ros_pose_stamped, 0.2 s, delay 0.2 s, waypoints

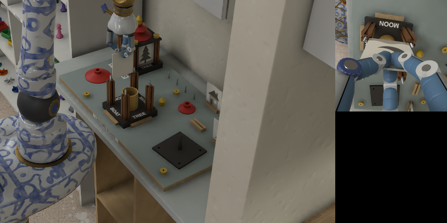R 405 130 225, 2 8 -100, 93 -37 -1, 0, tips 0 -7 146, 3 3 147, -11 5 146. Base. Camera -397 -1144 1173, 49 62 -62, 81 -58 5
pose: {position: {x: 0.4054, y: 0.1298, z: 0.2248}, orientation: {x: -0.827, y: -0.560, z: -0.031, w: 0.027}}
gripper: {position: 0.0000}
thumb: {thumb_x: 0.0000, thumb_y: -0.0067, thumb_z: 0.1464}
index: {index_x: 0.0033, index_y: 0.0031, index_z: 0.1471}
middle: {middle_x: -0.0106, middle_y: 0.0047, middle_z: 0.1457}
base: {forward: 0.0000, left: 0.0000, turn_left: 0.000}

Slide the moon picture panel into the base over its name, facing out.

pose: {position: {x: 0.4055, y: 0.1299, z: 0.2196}, orientation: {x: -0.830, y: -0.557, z: -0.030, w: 0.023}}
gripper: {position: 0.0100}
thumb: {thumb_x: 0.0000, thumb_y: 0.0093, thumb_z: 0.1370}
index: {index_x: -0.0180, index_y: -0.0107, index_z: 0.1307}
middle: {middle_x: 0.0084, middle_y: -0.0051, middle_z: 0.1332}
